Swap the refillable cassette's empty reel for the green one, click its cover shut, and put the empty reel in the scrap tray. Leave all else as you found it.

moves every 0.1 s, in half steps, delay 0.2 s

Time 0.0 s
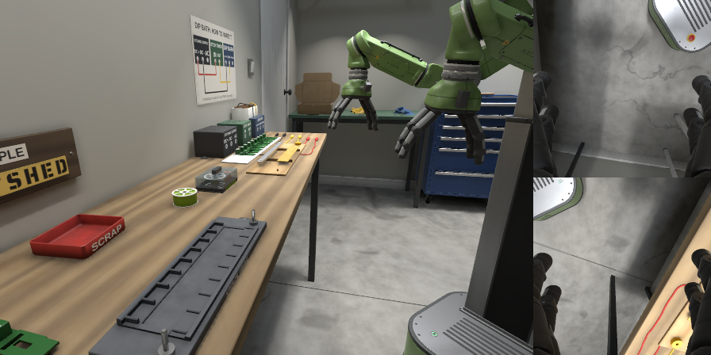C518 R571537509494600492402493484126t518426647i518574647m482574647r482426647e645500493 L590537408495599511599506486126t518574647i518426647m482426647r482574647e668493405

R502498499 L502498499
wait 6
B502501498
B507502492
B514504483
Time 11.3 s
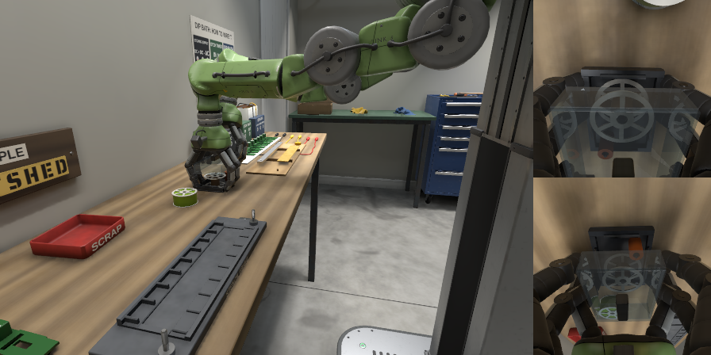C518 R468550448491594467597500474067t518458646i518541646m482541646r482458646e551504469 L465562436500600500403500526067t518541646i518459646m482459646r482542646e533490398

R508496521 Lt500481497i500531493m500531493r500468493
R515494545 Lt500499500i500500501m500500501r500500501
R520490570 Lt500501500i500499500m500499500r500501500
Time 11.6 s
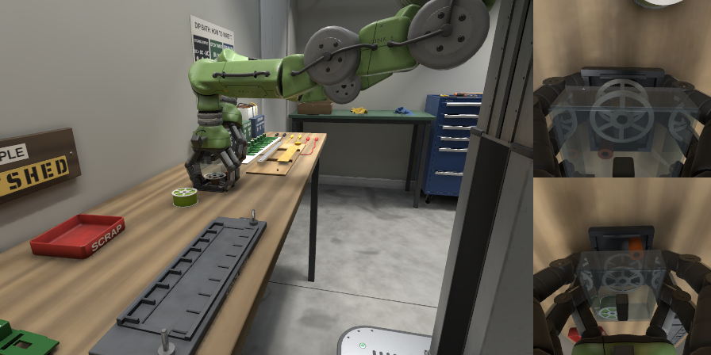C518 R469550450491594467597500474067t518458646i518541646m482541646r482458646e551504470 L465562436500600500403500526067t518542646i518459646m482459646r482542646e533490398

R523488584 Lt500501500i500499500m500499500r500501500
R526490592 Lt500501500i500499500m500499500r500501500
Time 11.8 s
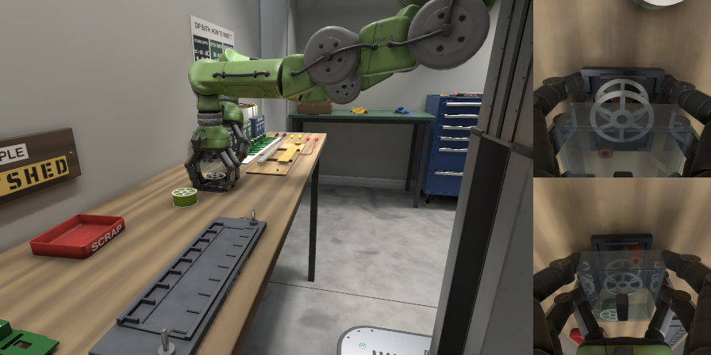C518 R470549456491594467597500474067t518458646i518541646m482541646r482458646e553504472 L465562436500600500403500526071t518543646i518456647m482456647r482544647e533490398

R524490588 L502496499t500502500i500499500m500499500r500501500
R521492571 L503488501t500503500i500497500m500497500r500503500
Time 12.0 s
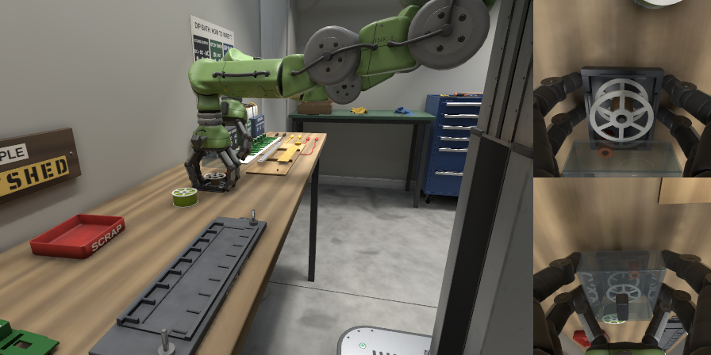C518 R473548466490594467597501474067t518458646i518541646m482541646r482458646e554504476 L465562436500600500403500526073t518544646i518456647m482456647r482545647e533490398

R515492549 L502478503i500498500m500498500r500502500
R509496527 L505478509t500501500
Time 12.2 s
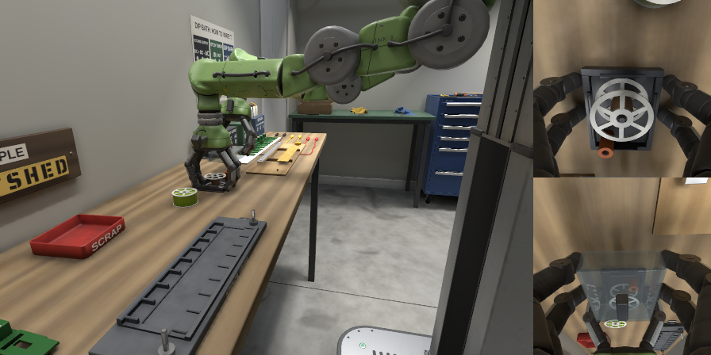C518 R475548473490594466597501474067t518458646i518541646m482541646r482458646e555504479 L465562436500600500403500526074t518545646i518455647m482455647r482545647e533490398

L505484513
R502498499 L505490509
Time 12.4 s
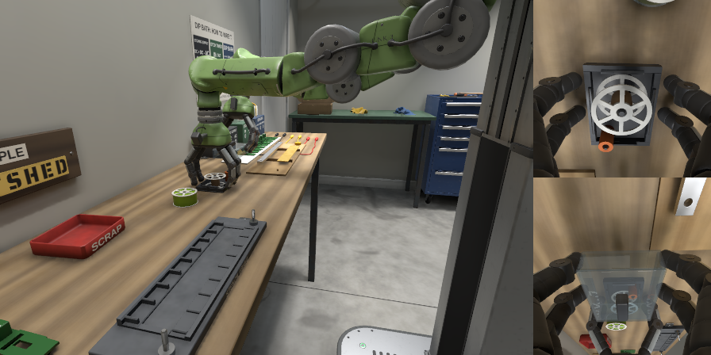C518 R476547477491594466597500474067t518458646i518541646m482541646r482458646e555504480 L465559437499600500403499526077t518547646i518454647m482454647r482546647e533489398

hold
hold
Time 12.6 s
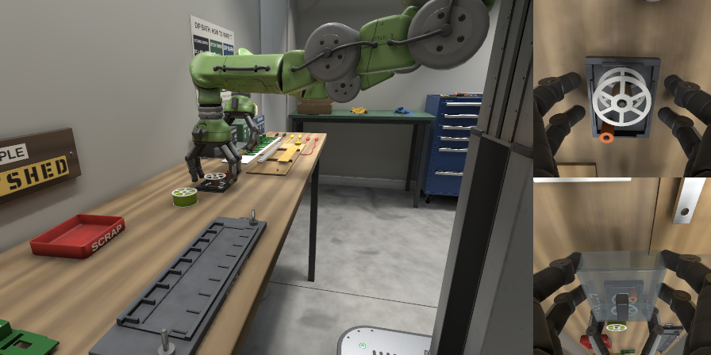C518 R476547478491594467597500474067t518458646i518541646m482541646r482458646e555504480 L466558438500600500403500526077t518547646i518454647m482454647r482546647e533488399

hold
hold
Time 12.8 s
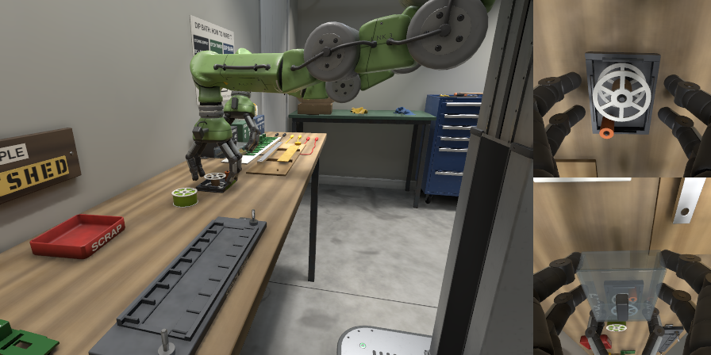C518 R476547478491594467597500474067t518458646i518541646m482541646r482458646e555504480 L466558438500600500403500526077t518547646i518454647m482454647r482546647e533488399

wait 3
Lt500494500i500505500m500505500r500495500
Lt500488500i500511500m500511500r500489500
Lt500488500i500512500m500512500r500488500
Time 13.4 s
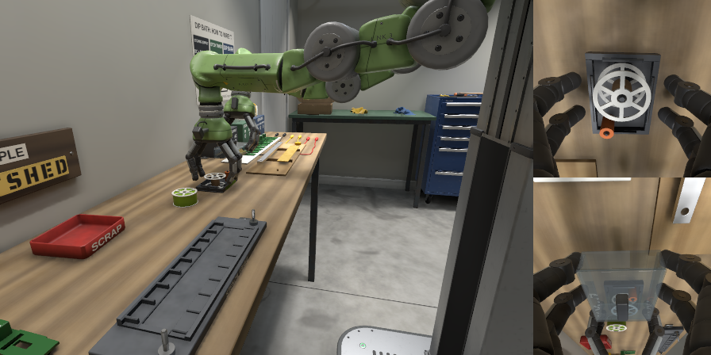C518 R476547478491594467597500474067t518458646i518541646m482541646r482458646e555504480 L466558438500600500403500526075t518545646i518454647m482455647r482546647e533488399

Lt500488500i500512500m500512500r500488500
Lt500489500i500512500m500512500r500488500
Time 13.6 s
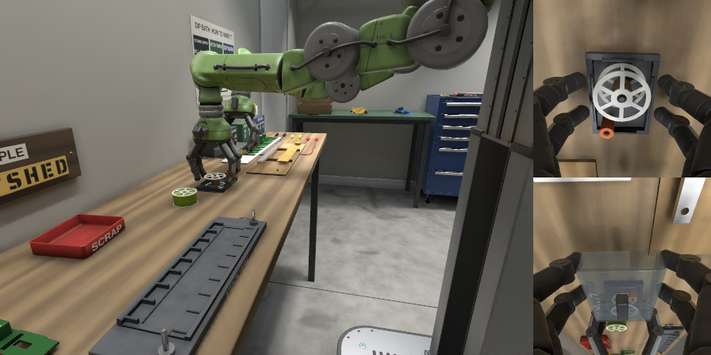C518 R476547478491594467597500474067t518458646i518541646m482541646r482458646e555504480 L466558438500600500403500526055t518535646i518464647m482464647r482536647e533488399

Li500508500m500508500r500492500
Lt500496499i500507498m500507498r500493498
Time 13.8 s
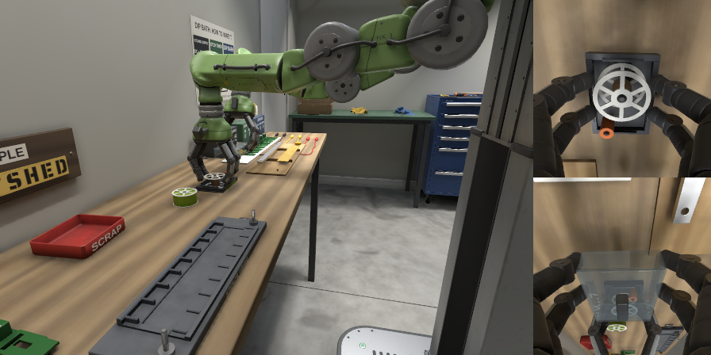C518 R476547478491594467597500474067t518458646i518541646m482541646r482458646e555504480 L466558438500600500403500526044t518529647i518469647m482471647r482529647e533488399

Lt500490497i500516495m500513496r500487496
Lt500484495i500524492m500521493r500480493
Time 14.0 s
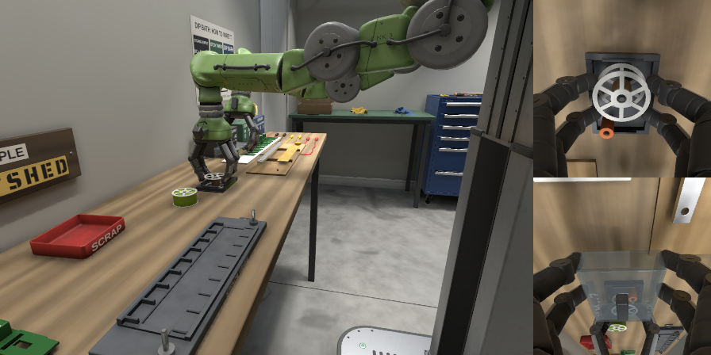C518 R476547478491594467597500474067t518458646i518541646m482541646r482458646e555504480 L466558438500600500403500526044t518529647i518469647m482472647r482527647e533488399

Lm500519494
L502494499r500482494
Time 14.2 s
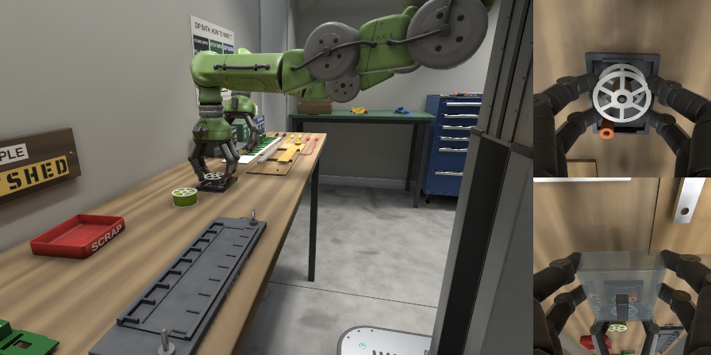C518 R476547478491594467597500474067t518458646i518541646m482541646r482458646e555504480 L466558438500600500403500526042t519529646i518471646m482474646r482526646e533488399

L502486499
L502476499m500517495r500483495
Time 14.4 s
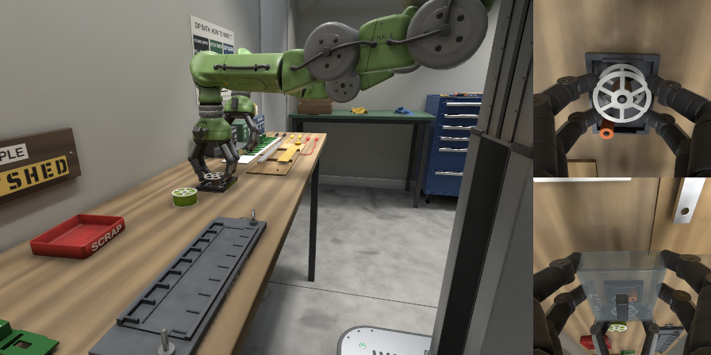C518 R476547478491594467597500474067t518458646i518541646m482541646r482458646e555504480 L466558438500600500403500526042t519529646i518471646m482475646r482525645e533488399

L502466499
L503458498
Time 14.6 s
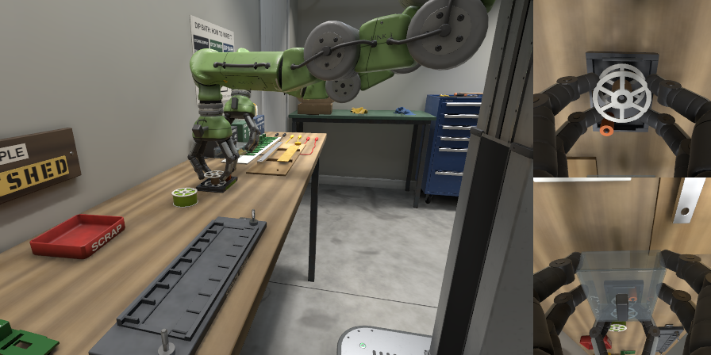C518 R476547478491594467597500474067t518458646i518541646m482541646r482458646e555504480 L465555438499600500403499526042t519529646i518471646m482474646r482525645e533487399

L503456498
L507462491
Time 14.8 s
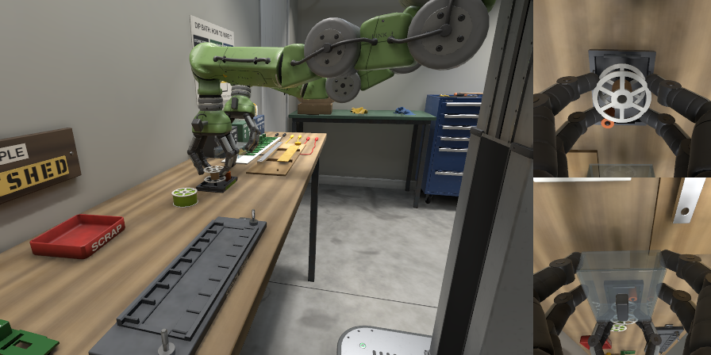C518 R476547478491594467597500474067t518458646i518541646m482541646r482458646e555504480 L466551438499600500403499526042t519529646i518471646m482474646r482525645e533486399

L512470481
L523480464
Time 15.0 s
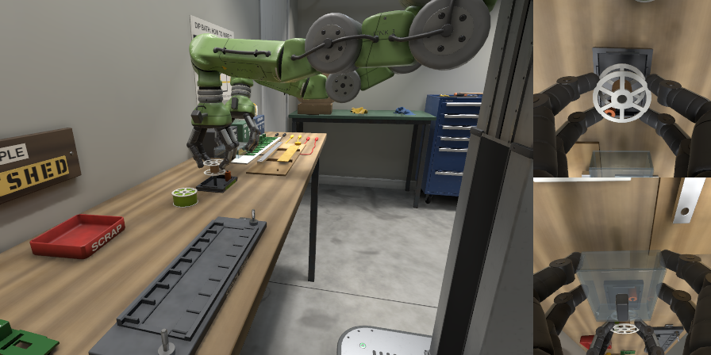C518 R476547478491594467597500474067t518458646i518541646m482541646r482458646e555504480 L466547438499600500403499526042t519529646i518471646m482474646r482525645e533484399

R502496496 L536490442
L545500423
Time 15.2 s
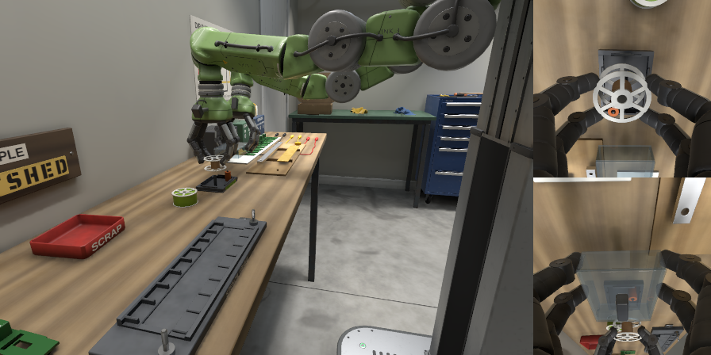C518 R476547478491594467597500474067t518458646i518541646m482541646r482458646e555504480 L468545435499600500403499526042t519529646i518471646m482474646r482525645e536484396

L552504414
Re497498502 L552510414e556534453
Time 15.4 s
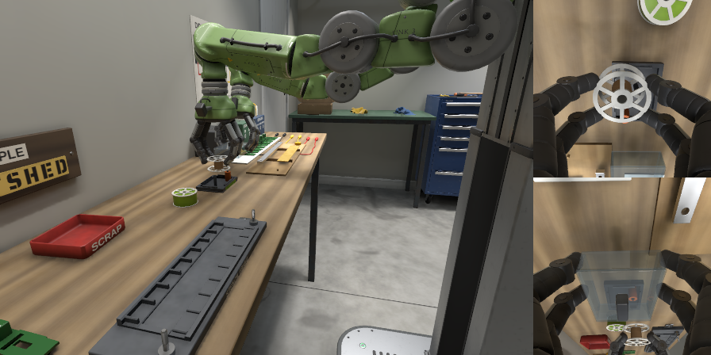C518 R476547478491594467597500474067t518458646i518541646m482541646r482458646e555504480 L472545427499600500403499526042t519529646i518471646m482474646r482525645e542486391

L549522418
L539542436
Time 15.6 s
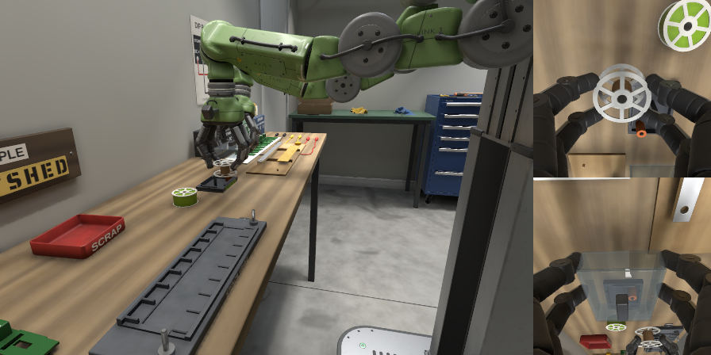C518 R476547477491594467597500474067t518458646i518541646m482541646r482458646e555503480 L479546416499600500403499526042t519529646i518471646m482474646r482525645e548489386

L523558464
L511558487
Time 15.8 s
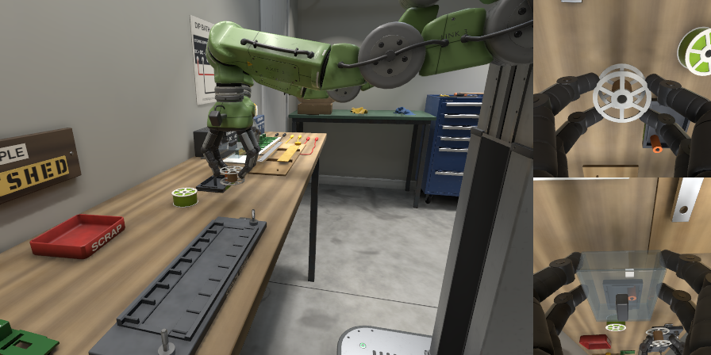C518 R476547477491594467597500474067t518458646i518541646m482541646r482458646e555503480 L482549411499600500403499526042t519529646i518471646m482474646r482525645e554493382

L505540497
L502520499
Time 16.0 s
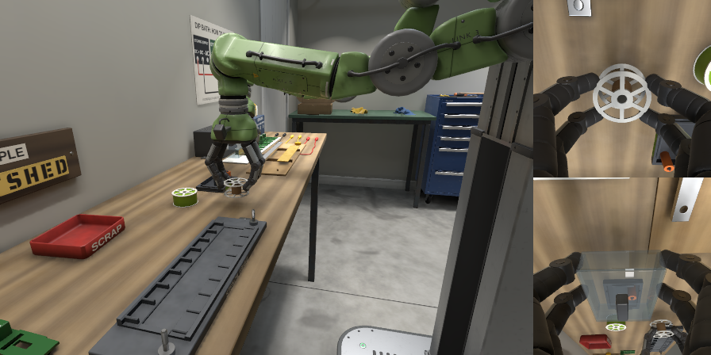C518 R476547477491594467597500474067t518458646i518541646m482541646r482458646e555503480 L483557409500600500403500526042t519529646i518471646m482474646r482525645e555495381

hold
hold
